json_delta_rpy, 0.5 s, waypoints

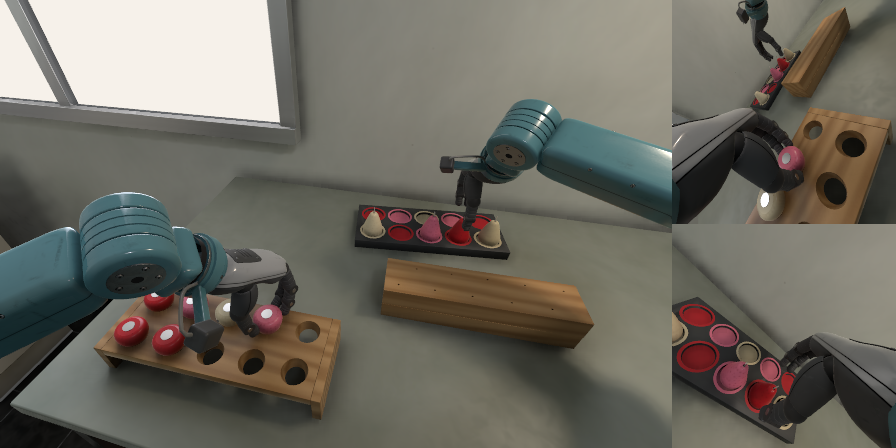R 602 -401 84, 0 0 -100, 88 -48 0, 64, tips 15 6 124, 21 85 125, 4 86 125. L 478 -8 69, 0 0 -100, -58 81 0, 33, tips 15 -21 124, 24 -69 125, 6 -69 125. Base. Head -16 38. Camera 191 -24 441, 76 -22 -61, -28 -96 0

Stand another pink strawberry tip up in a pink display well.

{"right": {"position": {"x": -2.5, "y": 17.9, "z": 77.2}, "rotation": {"roll": 14.2, "pitch": 1.0, "yaw": -1.7}, "grip": 0.69, "thumb": {"thumb_x": 0.1, "thumb_y": 0.2, "thumb_z": 0.1}, "index": {"index_x": 0.0, "index_y": 1.9, "index_z": -0.1}, "middle": {"middle_x": 0.0, "middle_y": 1.8, "middle_z": -0.1}}, "left": {"position": {"x": 4.3, "y": -3.7, "z": 85.8}, "rotation": {"roll": -0.1, "pitch": 0.0, "yaw": 0.5}, "grip": 0.19, "thumb": {"thumb_x": 0.8, "thumb_y": -15.9, "thumb_z": -3.9}, "index": {"index_x": -1.0, "index_y": 9.0, "index_z": -2.0}, "middle": {"middle_x": 0.0, "middle_y": 10.0, "middle_z": -3.0}}, "base": {"forward": 0.5, "left": -0.6, "turn_left": 0.0}, "head": {"pan": -0.1, "tilt": -0.1}}
